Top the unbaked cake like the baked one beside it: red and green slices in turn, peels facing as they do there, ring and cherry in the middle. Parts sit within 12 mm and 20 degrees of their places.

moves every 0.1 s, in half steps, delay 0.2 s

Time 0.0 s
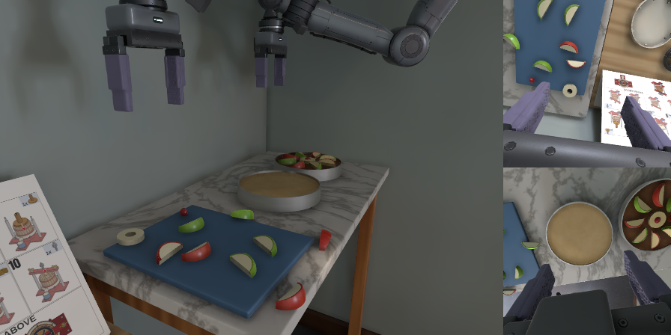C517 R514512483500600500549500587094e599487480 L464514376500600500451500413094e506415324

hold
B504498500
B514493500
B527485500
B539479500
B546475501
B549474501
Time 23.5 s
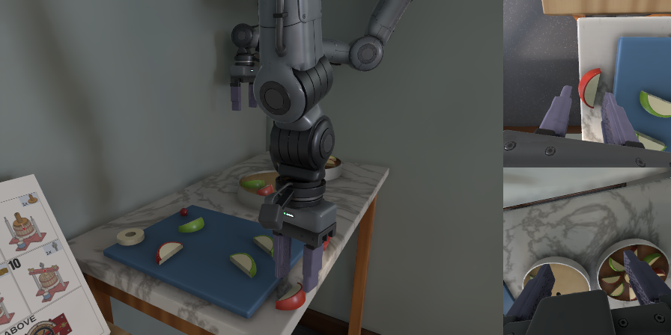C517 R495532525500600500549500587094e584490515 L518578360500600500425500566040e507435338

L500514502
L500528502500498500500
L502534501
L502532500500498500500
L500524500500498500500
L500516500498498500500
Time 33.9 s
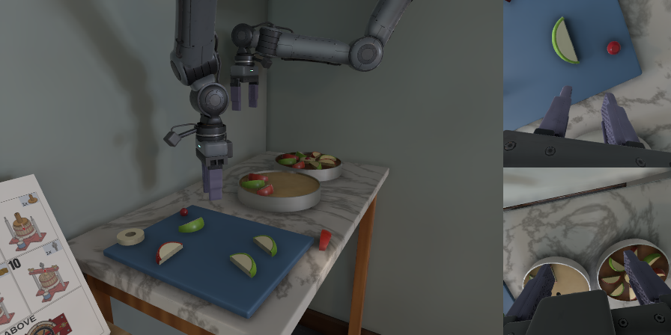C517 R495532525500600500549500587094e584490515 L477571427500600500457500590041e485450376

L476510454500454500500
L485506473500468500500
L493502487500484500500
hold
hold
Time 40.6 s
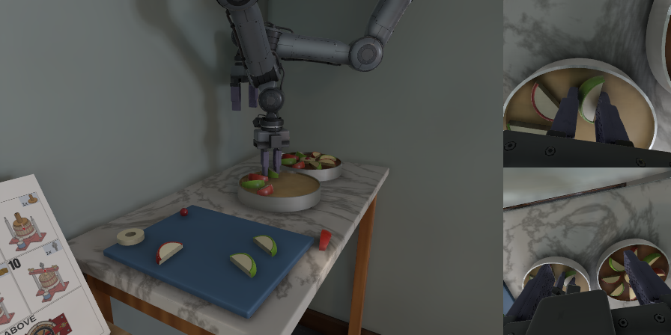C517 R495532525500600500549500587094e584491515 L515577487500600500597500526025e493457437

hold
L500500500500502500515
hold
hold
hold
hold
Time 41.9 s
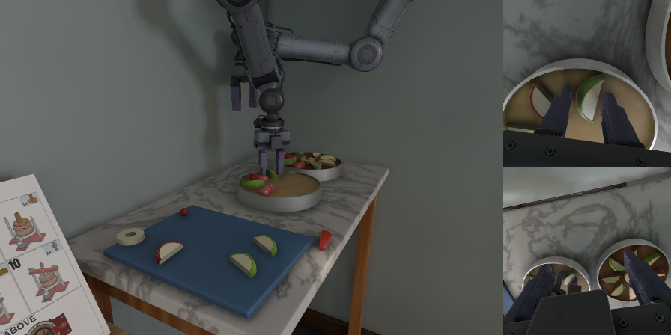C517 R495532525500600500549500587094e584491515 L515576488500600500597500525041e493457437

L458472422500504500500e454464431
L453488411500508500500e460470421
L450496405500514498500e467474417
L451498407500520498500e475482407
L451498407500522500500e482484401
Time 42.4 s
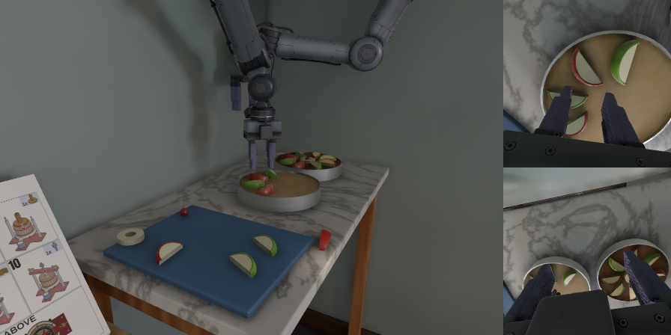C517 R495532525500600500549500587094e584490515 L506567471500600500597500522041e482447422

L451500407500520500500e492490399
L448502406500520500500e497488404
L450504405500520500500e505490404
L451506407500520500500e509488418
L451512407500522500500e514490422
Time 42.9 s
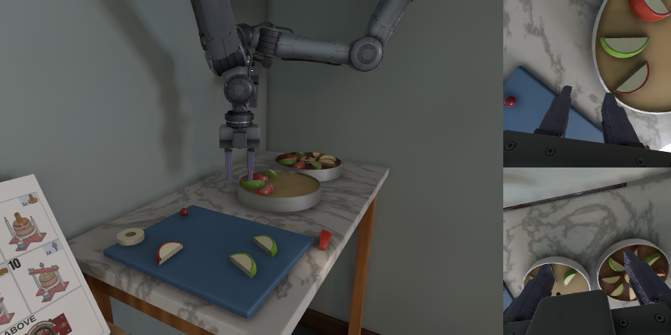C517 R495532525500600500549500587094e584491515 L492567445500600500600500503041e478443395

L449514408500522500500e517490426
L450514405500520500500
L451512409500520500500e519490442
L449512410500522500500e522494445
L450514405500522500500
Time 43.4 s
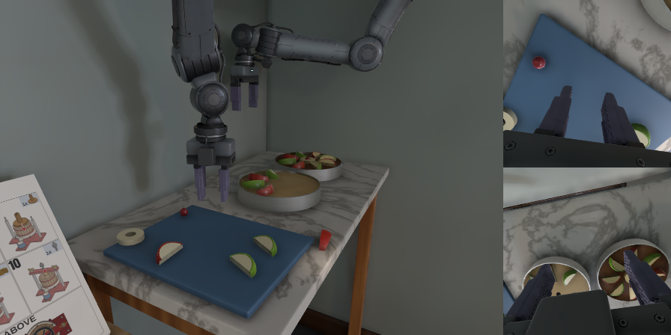C517 R495532525500600500549500587094e584490515 L478570419500600500599500483041e482440374

L451512409500520500500
L458510422500520500500
L466508436500520502500
L476506454500516502500
L485504471500510500500
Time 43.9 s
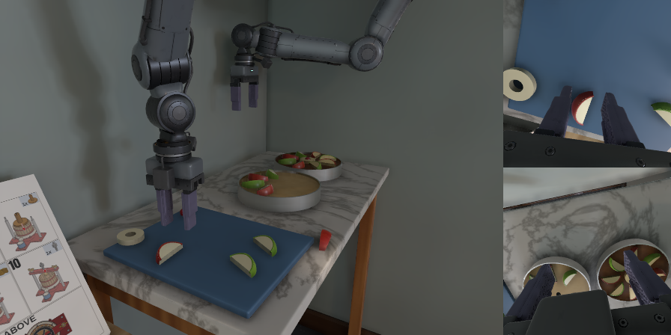C517 R495532525500600500549500587094e584490515 L465573395500600500593500464041e486438364

L493502487
hold
hold
L500500502
L500502502
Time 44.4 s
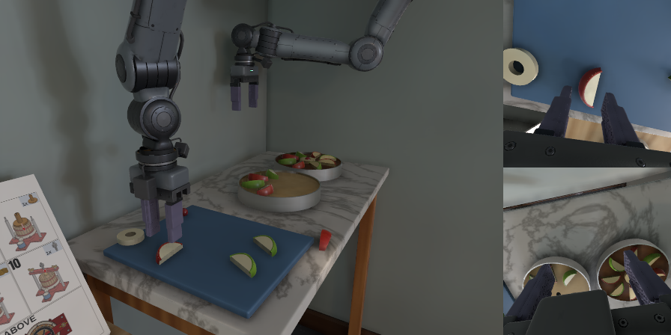C517 R495532525500600500549500587094e584490515 L461574387500600500590500456041e487438362

L500514502
L500528500
L500532500
L500530500
L500524500
L500516500
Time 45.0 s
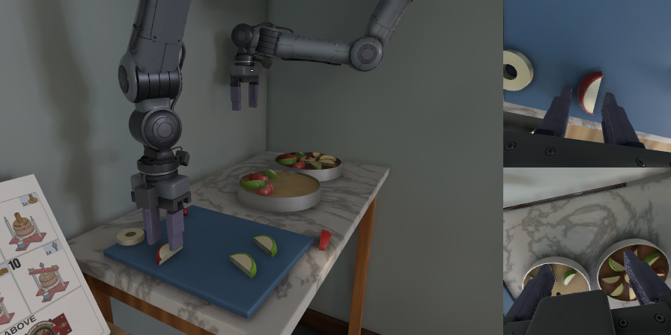C517 R495532525500600500549500587094e584490515 L461579388500600500590500456041e486442365

hold
L500502500
hold
hold
L500500500500498500497
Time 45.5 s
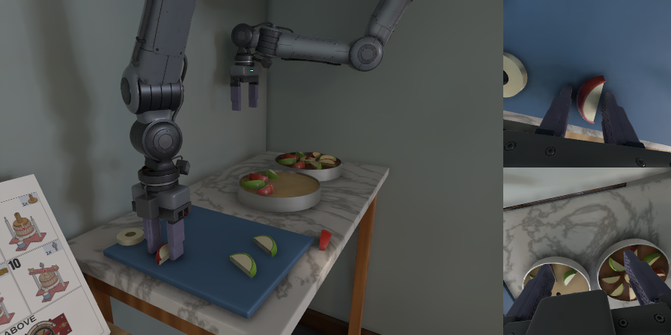C517 R495532525500600500549500587094e584490515 L461583388500600500590500456041e487445367

L500500500500498500496
hold
hold
L500500500500500500497
hold
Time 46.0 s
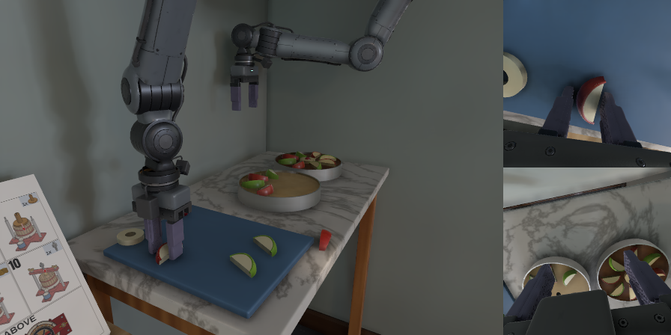C517 R495532525500600500549500587094e584490515 L461583388500600500590500457037e487445367

L500500500500500500497
hold
L500500500500500500497
hold
L500500500500500500497
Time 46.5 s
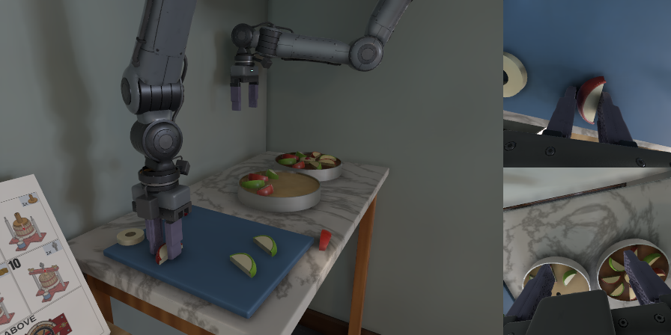C517 R495532525500600500549500587094e584490515 L461583388500600500590500457028e487445367

hold
L500500500
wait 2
L500482500
L500462502
L504442509
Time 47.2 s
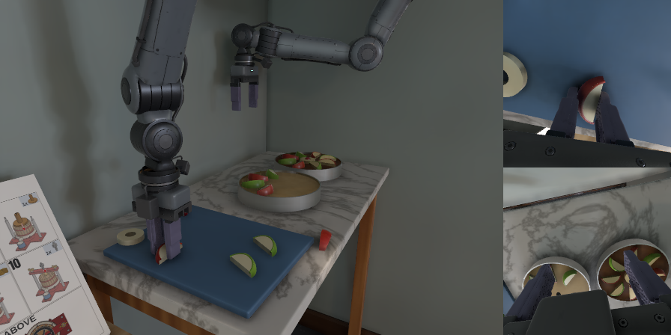C517 R495532525500600500549500587094e584490515 L462583388500600500590500457026e487445367

L518432524
L535446551500502500497
L549468574500502500496
L558488587500502498508e483502531
L561496588
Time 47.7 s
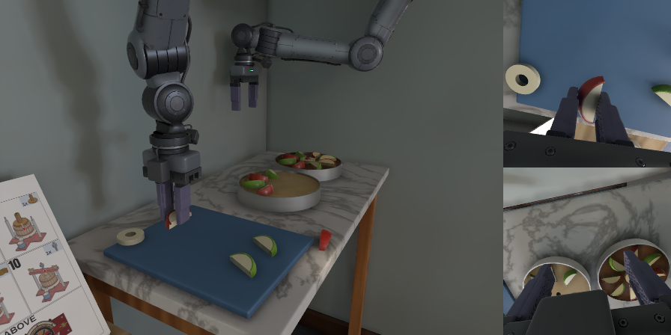C517 R495532524500600500549500587094e584490515 L467568396500600500590501456026e487435360

L561500588500502500500
L560500586
L560500586500502500500
L558500587
L559500589500502500500
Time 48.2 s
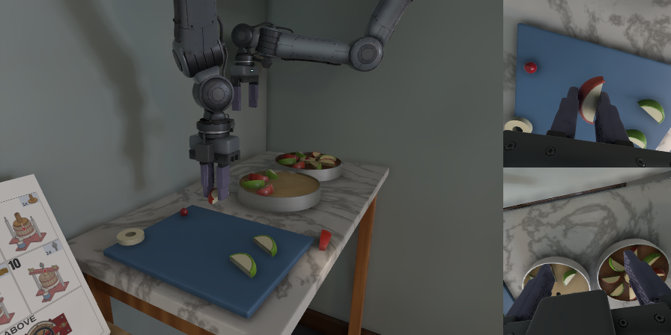C517 R495532525500600500549500587094e584490515 L484567420500600500589500455026e483438370

L560502586
L561502588500502500500
L558500587e498526583
L558498587500502500500
L558500587
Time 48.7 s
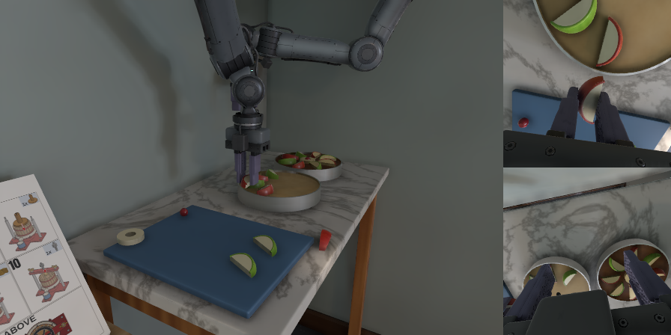C517 R495532525500600500549500587094e584490515 L500567445500600500588500453026e481447389

L560500586500502498500
L561500588500502500500
L558502587500502500500
L558504585500502500500
L549508574500502500500
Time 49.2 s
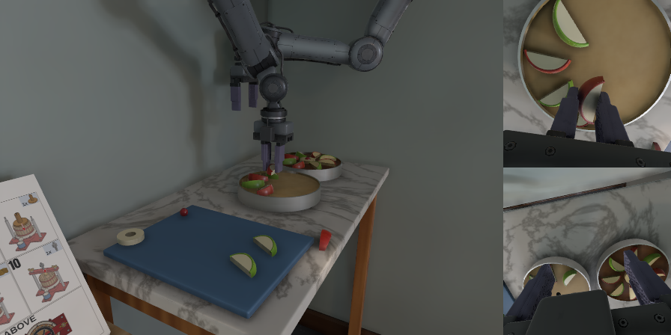C517 R495532525500600500549500587094e584491515 L517567469500600500588500452026e484455413

L541510560
L528510540500502500500
L518508524
L509504510
hold
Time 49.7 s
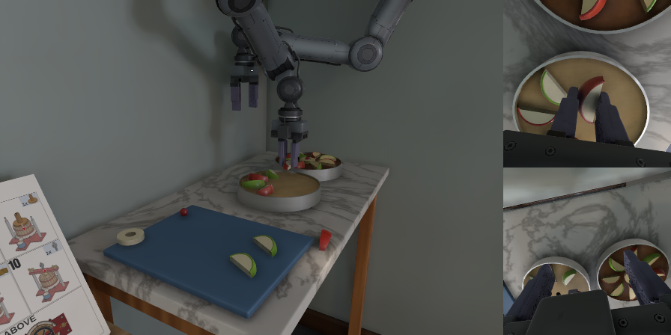C517 R495532525500600500549500587094e584491515 L528569485500600499587500450026e493461432

L498500500
hold
L500502500
L500512500
L500522500
L500526500502502500500
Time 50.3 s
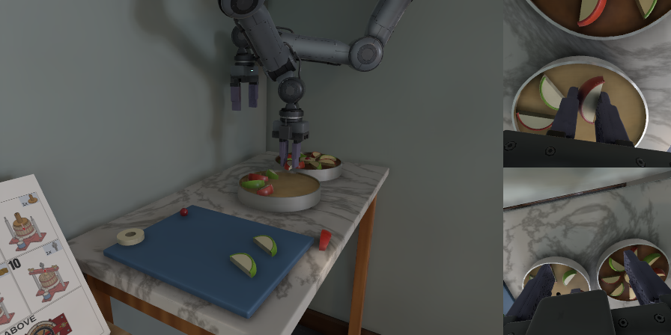C517 R495532525500600500549500587094e584491515 L529570486500600500587500450026e494461433

L500526500
L500522500
L502514500
L500506500
hold
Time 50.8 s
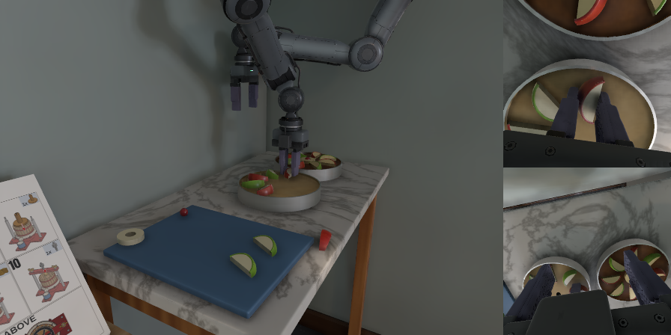C517 R495532525500600500549500587094e584491515 L529576486500600500586500449026e497464433

hold
L500500500498500500515
hold
hold
hold
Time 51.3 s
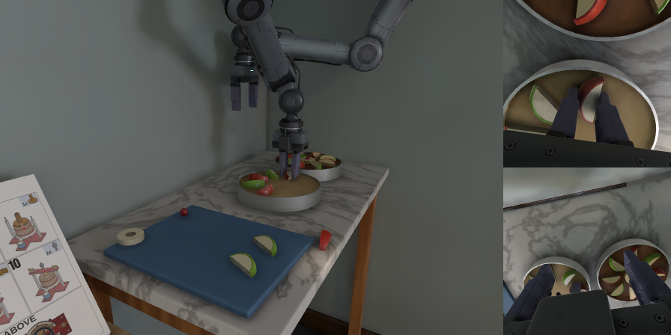C517 R495532525500600500549500587094e584491515 L529577486500600500586500449026e497464434

hold
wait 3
L500484500
L499466494
L490458467
L483460438
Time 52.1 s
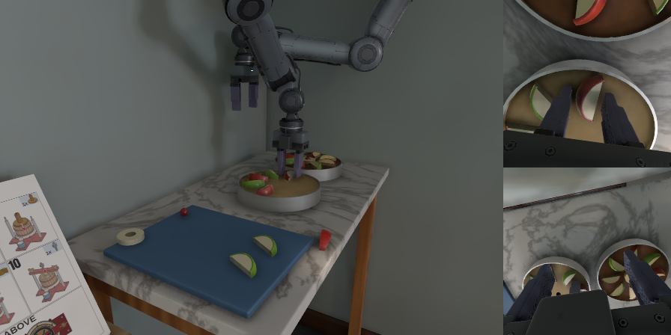C517 R495532525500600500549500587094e584491515 L529576486500600500586500449041e497464434

L475472415500494500500
L473488406500486500500
L473496399500476500500
L473498398500468500500
L473500398500466500500
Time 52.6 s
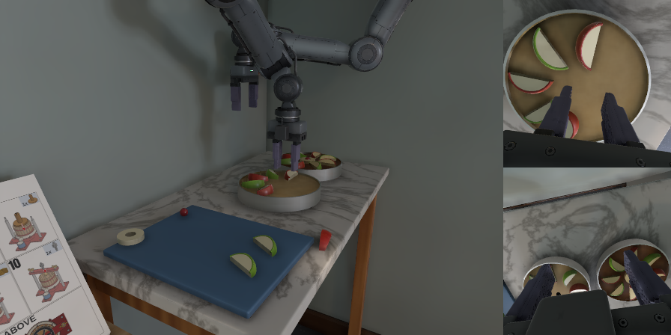C517 R495532525500600500549500587094e584491515 L524567469500600500589500454041e487458417

L473500399500466500500
L473502399500466500500
L473504399500466500500
L473508399500468500500
L471510400500468500500
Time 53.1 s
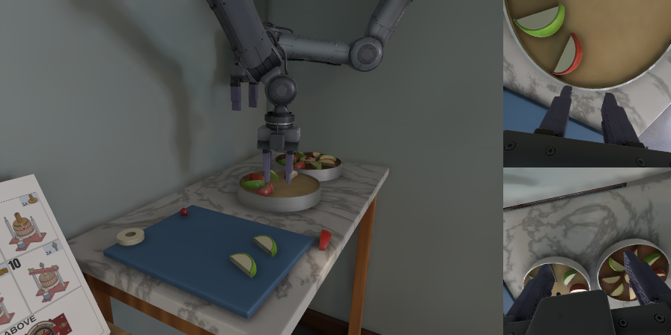C517 R495532525500600500549500587094e584491515 L516567441500600500599500484041e484453388

L471512400500466500500
L473514399500466500500
L474514401500466500500
L474512401500466500500e528468438
L471512400502466500500e527468444
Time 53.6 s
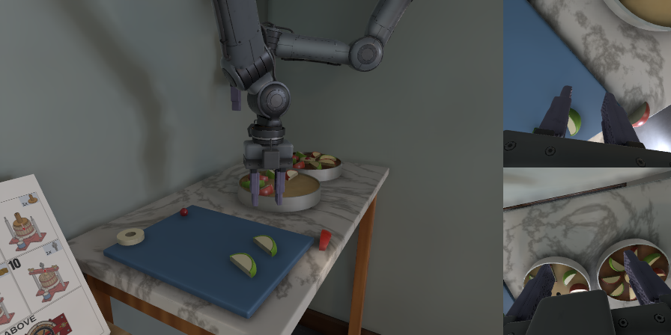C517 R495532525500600500549500587094e584491515 L508570413500600500599500517041e490446362

L472512402502466500500
L477512413500466500500
L481510432500468500500
L486506452500476500500
L492504467498484500500
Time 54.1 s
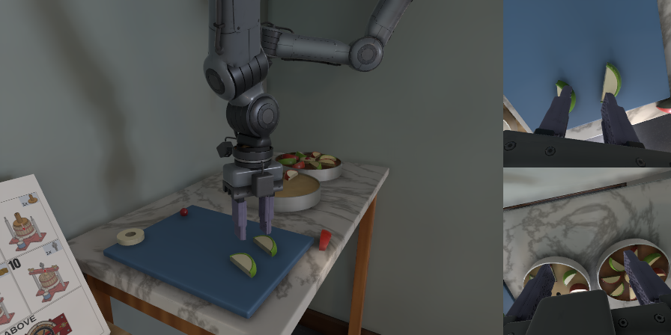C517 R495532524500600500549500587094e584491515 L501573386500600500588500548041e498438347

L495502487500490500500
hold
hold
hold
L500514500
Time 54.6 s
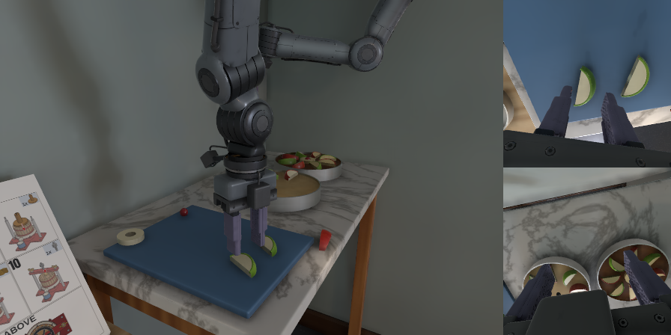C517 R495532525500600500549500587094e584491515 L499574378500600500580500560041e500436344

L500528500
L502532501500502500500
L500530500
L500524500
L500516500
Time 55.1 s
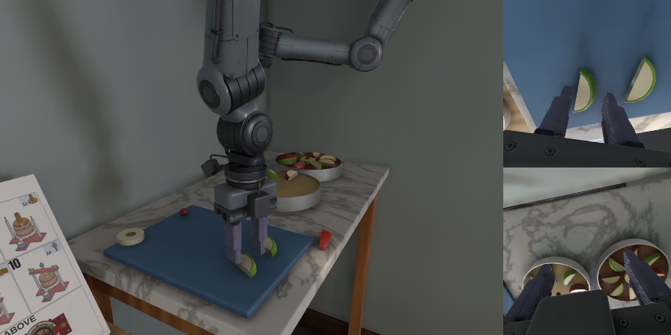C517 R495532525500600500549500587094e584491515 L499579378500600500580500559041e499440347

hold
hold
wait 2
L500502500500500500497
hold
hold
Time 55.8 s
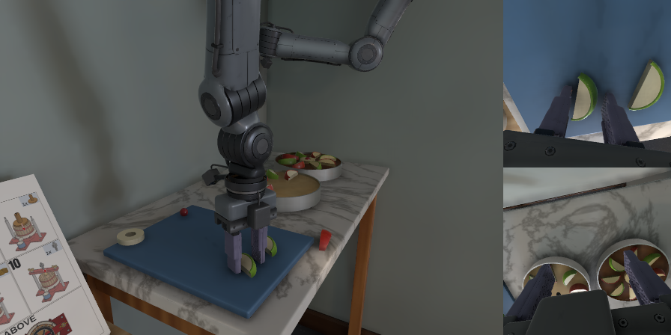C517 R495532525500600500549500587094e584491515 L499583378500600500581500559041e498443349

hold
hold
L500498500500500500497
hold
L500500500500500500497
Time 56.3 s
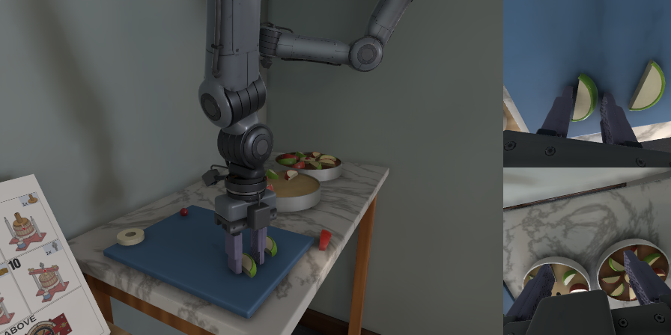C517 R495532525500600500549500587094e584491515 L499583378500600500581500559038e498443349

hold
L500500500500500500497
hold
L500500500500500500497
hold
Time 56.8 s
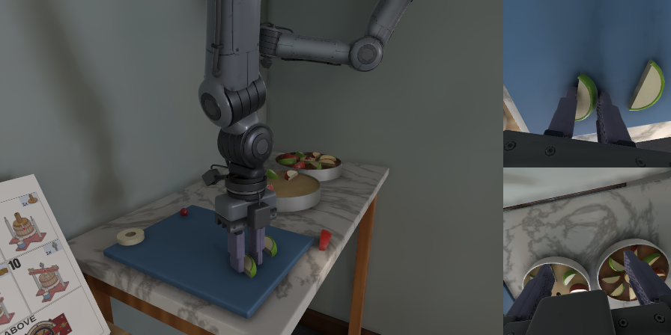C517 R495532525500600500549500587094e584491515 L499583378500600500581500559029e498443349

L500500500500500500497
hold
hold
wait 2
L500484500
L500464502
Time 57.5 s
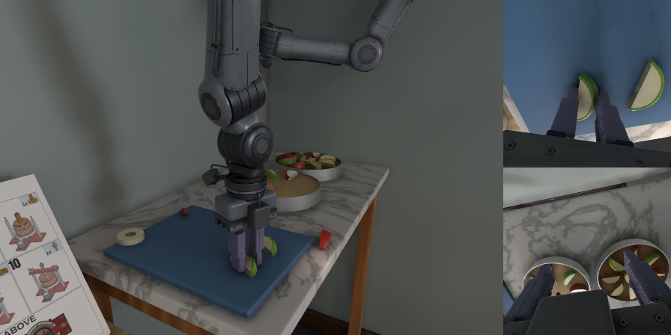C517 R495532525500600500549500587094e584491515 L499583378500600500581500559026e498443349

L503442512
L511430528
L522444556500492500500
L532468581500484500500e482506521
L536488596500476500500e471526542
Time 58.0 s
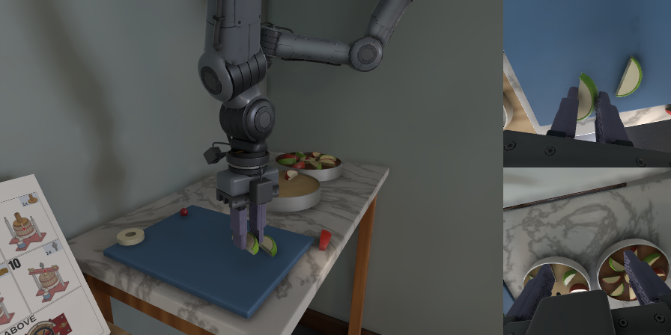C517 R495532525500600500549500587094e584491515 L500571381500600500581500559025e500435343

L535496594500468500500e471538550
L539500593500466500500
L538500596500466500500
L538500596500466498500
L538500596500466498500
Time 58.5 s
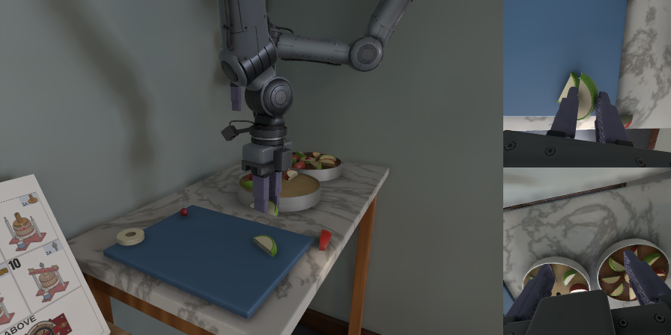C517 R495533525500600500549500587094e584491515 L510567406500600500564500577025e494442354

L537500594500464500500
L537500594500464500500
L536500596500464500500e497550587
L538500596500466500500
L537500594500466500500
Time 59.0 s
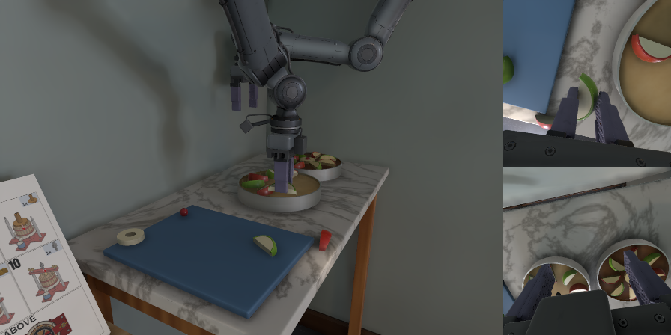C517 R495532525500600500549500587094e584491515 L520567432500600500535500594025e490457374

L537502594498464500500
L535502594498464500500
L535502594500466500500
L532508581500466500500
L526510566500466500500
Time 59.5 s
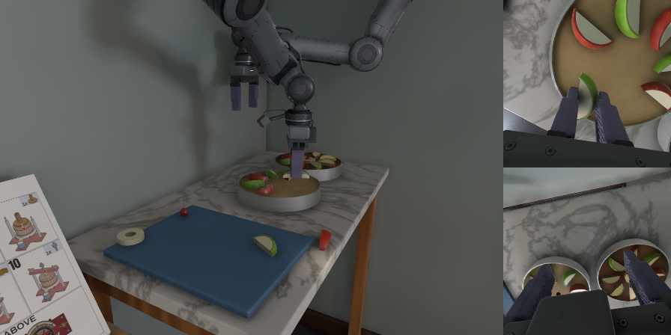C517 R495532525500600500549500587094e584491515 L531567459500600500502500600025e495470398

L519510545500474500500
L511508528500482500500
L505504513
hold
hold
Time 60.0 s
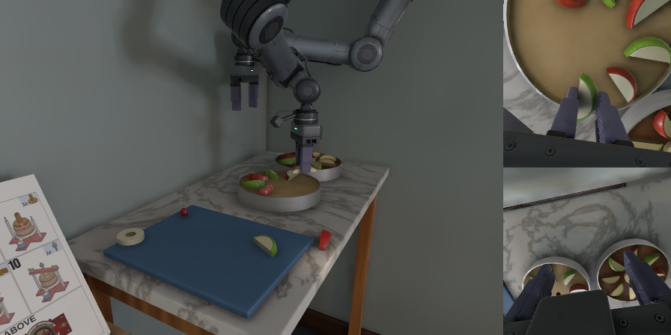C517 R495532525500600500549500587094e584491515 L537569475500600499475501597025e502477413

hold
hold
L498512500502498500500
L498524499
L500528498
L500526500
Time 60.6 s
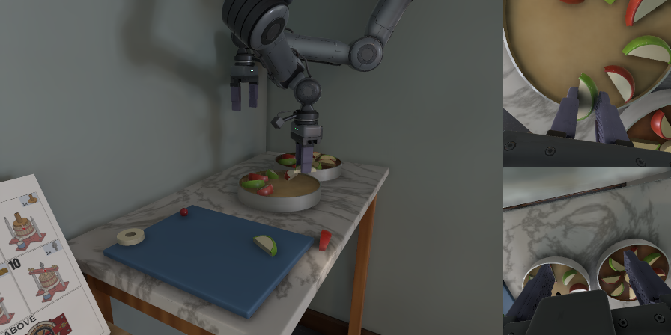C517 R495532525500600500549500587094e584491515 L537571476500600500474500597025e503477413

L500522500
L501516498
hold
L500502500
hold
